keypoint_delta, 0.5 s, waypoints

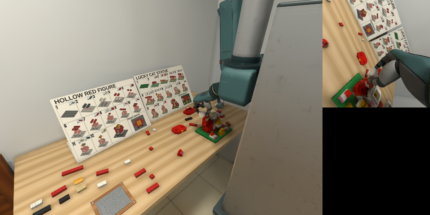R 189 378 646, 18 95 24, -79 -1 61, 14, tips 15 26 124, 15 65 125, 7 45 64. Base. Camera 533, -1 47 88, 100 3 0

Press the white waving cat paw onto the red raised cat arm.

R528496526491500503517500489t501512498i502490497m500500500 B500500500
